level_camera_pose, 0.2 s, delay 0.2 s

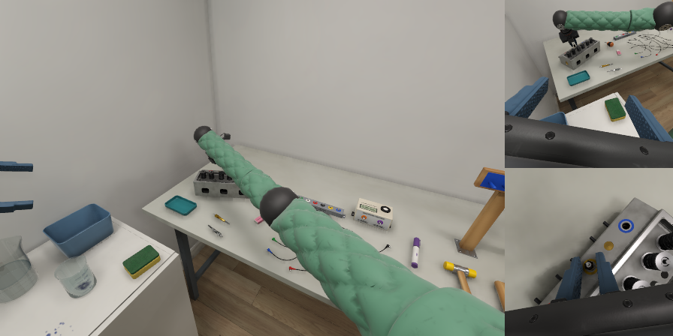R -114 549 932, 41 88 24, 73 -16 -66, 21. L -531 307 434, 69 39 61, 51 33 -79, 110. Camera 635, 0 51 86, 100 -1 0
R472637483541588524573484434021 L367577358569539561551533421110

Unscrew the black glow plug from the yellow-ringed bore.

R471637483541588524573484434000
